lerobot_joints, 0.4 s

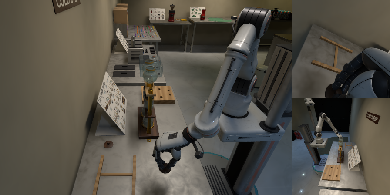R joints -47 23 126 -82 41 117, 481 282 138, 0 0 -100, 94 -34 0, 6, tips 22 50 176, 34 78 178, 9 78 178, -14 58 81, -31 59 73. Torso joints 553. Base. Camera 622 829 840, -7 -85 -53, -100 6 3
{"j1.pos": -46.7, "j2.pos": 23.3, "j3.pos": 126.2, "j4.pos": -81.5, "j5.pos": 41.5, "j6.pos": 117.3, "grip.pos": 4, "thumb_x.pos": 22.0, "thumb_y.pos": 50.5, "thumb_z.pos": 176.3, "index_x.pos": 33.8, "index_y.pos": 77.6, "index_z.pos": 177.7, "middle_x.pos": 8.7, "middle_y.pos": 78.2, "middle_z.pos": 177.7, "ring_x.pos": -14.2, "ring_y.pos": 58.1, "ring_z.pos": 81.0, "little_x.pos": -30.7, "little_y.pos": 58.5, "little_z.pos": 73.5, "t1.pos": 552.7, "forward.pos": 0.0, "left.pos": 0.0, "turn_left.pos": 0.0}

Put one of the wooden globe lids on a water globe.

{"j1.pos": -39.6, "j2.pos": 9.0, "j3.pos": 131.8, "j4.pos": -73.7, "j5.pos": 41.8, "j6.pos": 100.6, "grip.pos": 0, "thumb_x.pos": 22.9, "thumb_y.pos": 65.0, "thumb_z.pos": 172.4, "index_x.pos": 31.8, "index_y.pos": 70.6, "index_z.pos": 175.7, "middle_x.pos": 8.4, "middle_y.pos": 71.2, "middle_z.pos": 174.6, "ring_x.pos": -14.4, "ring_y.pos": 61.1, "ring_z.pos": 79.2, "little_x.pos": -30.3, "little_y.pos": 58.7, "little_z.pos": 72.3, "t1.pos": 552.6, "forward.pos": 0.0, "left.pos": 0.0, "turn_left.pos": 0.0}
